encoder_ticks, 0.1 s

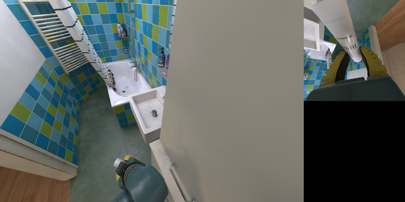R joints -5 -24 66 98 13 -107 148, 414 24 1175, 51 25 -82, -65 74 -18, 30. Torso joints 452. Base. Head -25 45. Camera 274 -34 1652, 64 -30 -71, -42 -91 0
1994,1775,2798,3163,2193,835,3728,30,452,0,0,2048,1764,2561

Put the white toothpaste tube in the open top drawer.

1995,1775,2798,3164,2193,835,3728,24,452,-60,1,2047,1764,2561
